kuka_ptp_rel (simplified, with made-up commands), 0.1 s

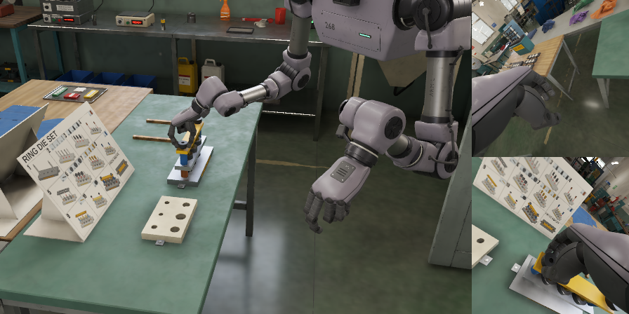R joints -19 17 108 -14 -66 58, 357 -418 152, 0 1 -100, 70 -71 0, 25, tips 15 28 124, 22 67 125, 5 69 126, -12 42 57, -28 39 52. L joints -1 13 129 10 -91 8, 439 311 314, 0 0 -100, -100 0 0, 36, tips 15 -21 124, 23 -72 125, 5 -72 126, -11 -40 66, -27 -37 59. Torso joints 673. Base. Camera 1027 812 869, -51 -71 -48, -81 58 2

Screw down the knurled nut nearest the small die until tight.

R: PTP_REL {A1 3.55, A2 -2.36, A3 -2.91, A4 -3.78, A5 -6.98, A6 8.47}
R: GRIP(9.7)
R: SET_thumb({thumb_x 0.1, thumb_y -1.1, thumb_z 0.5})
L: GRIP(36.2)
